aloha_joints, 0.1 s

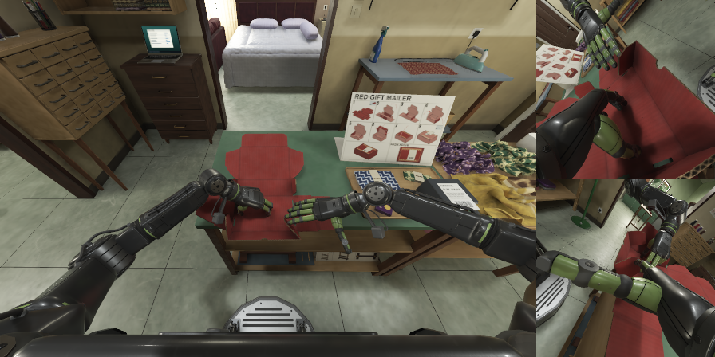R joints 52 61 -76 107 106 -46 -61, 378 -165 834, 1 15 -99, 6 99 15, 96, tips 122 2 32, 27 144 96, 4 153 101, -18 144 98, -39 123 85. L joints 38 30 -52 98 67 -66 -43, 439 50 816, 11 0 -99, -6 100 -1, 81, tips 14 0 124, 23 -97 125, 6 -94 125, -10 -41 65, -21 -39 58. Torso joints 434. Base. Head 0 49. Camera 98 -1 1401, 66 0 -75, 0 -100 0
[0.665, 0.531, -0.909, 1.707, 1.176, -1.153, -0.748, 0.84, 0.014, 0.000, 0.124, 0.023, -0.097, 0.125, 0.006, -0.094, 0.125, -0.010, -0.041, 0.065, -0.021, -0.039, 0.058, 0.900, 1.068, -1.331, 1.866, 1.852, -0.795, -1.058, 1.00, 0.122, 0.002, 0.032, 0.027, 0.144, 0.096, 0.004, 0.153, 0.101, -0.018, 0.144, 0.098, -0.039, 0.123, 0.085, 0.434, 0.000, 0.000, 0.000, 0.001, 0.852]

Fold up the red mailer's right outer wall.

[0.655, 0.530, -0.917, 1.691, 1.168, -1.147, -0.759, 0.82, 0.015, 0.000, 0.124, 0.024, -0.093, 0.126, 0.006, -0.093, 0.125, -0.010, -0.041, 0.065, -0.021, -0.039, 0.058, 0.877, 1.090, -1.317, 1.866, 1.889, -0.784, -1.098, 1.00, 0.122, 0.000, 0.032, 0.026, 0.143, 0.097, 0.004, 0.153, 0.101, -0.018, 0.145, 0.098, -0.039, 0.123, 0.085, 0.434, 0.000, 0.000, 0.000, 0.000, 0.852]
